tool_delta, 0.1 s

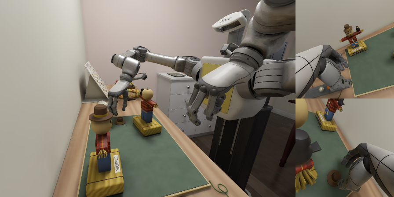R -129 277 637, 0 100 0, -58 0 -81, 44, tips 14 21 134, 25 81 135, 7 81 135, -11 44 71. L 148 155 332, -5 99 11, 90 0 44, 32, tips 15 -26 134, 26 -75 136, 7 -75 135, -11 -43 71. Base. Camera 1156, 1 31 95, 100 -3 0

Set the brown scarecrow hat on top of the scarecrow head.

R500501515t500500500i500500500m500500500r500500500 L500500500500500500499t500500500i500500500m500500500r500500500 B500500500
